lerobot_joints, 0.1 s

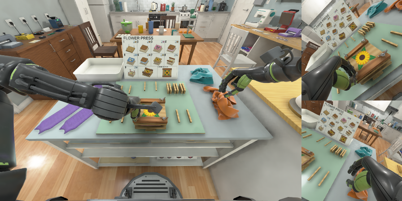R joints 124 84 -101 121 92 -71 43, 417 -311 981, 0 26 -97, 100 1 0, 16, tips 15 31 124, 24 62 126, 6 62 125, -10 40 66, -22 39 59. L joints 111 33 -99 138 67 -86 103, 357 63 894, 0 0 -100, -100 9 0, 11, tips 15 -33 125, 23 -59 125, 6 -59 125, -10 -42 59, -21 -40 54. Torso joints 287. Base. Head 0 46. Camera 101 -2 1257, 70 0 -72, 0 -100 0
{"right_j1.pos": 124.2, "right_j2.pos": 84.2, "right_j3.pos": -100.8, "right_j4.pos": 120.7, "right_j5.pos": 92.5, "right_j6.pos": -70.8, "right_j7.pos": 43.3, "right_grip.pos": 16, "right_thumb_x.pos": 15.2, "right_thumb_y.pos": 31.4, "right_thumb_z.pos": 124.3, "right_index_x.pos": 23.6, "right_index_y.pos": 62.1, "right_index_z.pos": 125.6, "right_middle_x.pos": 6.1, "right_middle_y.pos": 62.3, "right_middle_z.pos": 125.3, "right_ring_x.pos": -9.7, "right_ring_y.pos": 40.4, "right_ring_z.pos": 66.3, "right_little_x.pos": -21.6, "right_little_y.pos": 39.3, "right_little_z.pos": 59.2, "left_j1.pos": 110.7, "left_j2.pos": 32.7, "left_j3.pos": -98.6, "left_j4.pos": 138.5, "left_j5.pos": 67.2, "left_j6.pos": -86.0, "left_j7.pos": 102.9, "left_grip.pos": 11, "left_thumb_x.pos": 14.9, "left_thumb_y.pos": -33.2, "left_thumb_z.pos": 124.9, "left_index_x.pos": 23.4, "left_index_y.pos": -59.4, "left_index_z.pos": 125.0, "left_middle_x.pos": 5.8, "left_middle_y.pos": -58.5, "left_middle_z.pos": 125.4, "left_ring_x.pos": -10.4, "left_ring_y.pos": -41.9, "left_ring_z.pos": 59.0, "left_little_x.pos": -21.3, "left_little_y.pos": -40.5, "left_little_z.pos": 53.5, "t1.pos": 287.4, "forward.pos": 0.0, "left.pos": 0.0, "turn_left.pos": 0.0, "pan.pos": -0.1, "tilt.pos": 45.9}

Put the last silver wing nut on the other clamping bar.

{"right_j1.pos": 124.2, "right_j2.pos": 84.2, "right_j3.pos": -100.8, "right_j4.pos": 120.8, "right_j5.pos": 92.4, "right_j6.pos": -70.8, "right_j7.pos": 43.4, "right_grip.pos": 16, "right_thumb_x.pos": 15.7, "right_thumb_y.pos": 31.9, "right_thumb_z.pos": 124.4, "right_index_x.pos": 23.9, "right_index_y.pos": 62.7, "right_index_z.pos": 125.0, "right_middle_x.pos": 6.3, "right_middle_y.pos": 62.5, "right_middle_z.pos": 125.7, "right_ring_x.pos": -9.7, "right_ring_y.pos": 40.4, "right_ring_z.pos": 66.6, "right_little_x.pos": -21.4, "right_little_y.pos": 39.3, "right_little_z.pos": 59.2, "left_j1.pos": 109.4, "left_j2.pos": 39.7, "left_j3.pos": -98.3, "left_j4.pos": 139.0, "left_j5.pos": 65.8, "left_j6.pos": -75.1, "left_j7.pos": 84.1, "left_grip.pos": 17, "left_thumb_x.pos": 15.0, "left_thumb_y.pos": -31.4, "left_thumb_z.pos": 124.9, "left_index_x.pos": 23.5, "left_index_y.pos": -63.0, "left_index_z.pos": 125.2, "left_middle_x.pos": 5.8, "left_middle_y.pos": -62.3, "left_middle_z.pos": 125.6, "left_ring_x.pos": -10.5, "left_ring_y.pos": -42.0, "left_ring_z.pos": 60.0, "left_little_x.pos": -21.0, "left_little_y.pos": -40.4, "left_little_z.pos": 54.6, "t1.pos": 287.6, "forward.pos": -0.1, "left.pos": -0.1, "turn_left.pos": 0.0, "pan.pos": 0.0, "tilt.pos": 45.9}
